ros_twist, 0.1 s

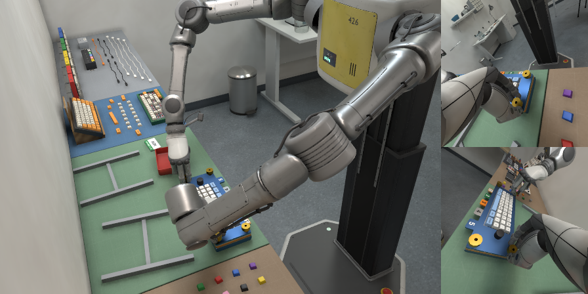R 593 -150 57, 1 -1 -100, 31 95 -1, 17, tips 16 33 134, 26 65 135, 6 66 135, -11 47 60. L 597 134 58, 0 2 -100, 74 67 1, 17, tips 16 -32 134, 26 -65 136, 7 -65 135, -11 -46 60. Base. Camera 826 829 854, -29 -77 -57, -92 39 -7

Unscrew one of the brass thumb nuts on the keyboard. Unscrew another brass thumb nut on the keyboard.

right_twist: {linear: {x: 0.000, y: 0.000, z: 0.000}, angular: {x: -0.03, y: -0.01, z: 2.06}}
right_gripper: {position: 0.002}
right_thumb: {thumb_x: 0.000, thumb_y: 0.000, thumb_z: 0.000}
right_index: {index_x: 0.000, index_y: 0.000, index_z: 0.000}
right_middle: {middle_x: 0.000, middle_y: 0.000, middle_z: 0.000}
right_ring: {ring_x: 0.000, ring_y: 0.000, ring_z: 0.000}
left_twist: {linear: {x: 0.000, y: 0.000, z: 0.000}, angular: {x: 0.01, y: -0.01, z: 2.06}}
left_gripper: {position: 0.002}
left_thumb: {thumb_x: 0.000, thumb_y: 0.000, thumb_z: 0.000}
left_index: {index_x: 0.000, index_y: 0.000, index_z: 0.000}
left_middle: {middle_x: 0.000, middle_y: 0.000, middle_z: 0.000}
left_ring: {ring_x: 0.000, ring_y: 0.000, ring_z: 0.000}
cmd_vel: {linear: {x: 0.000, y: 0.000}, angular: {z: 0.00}}
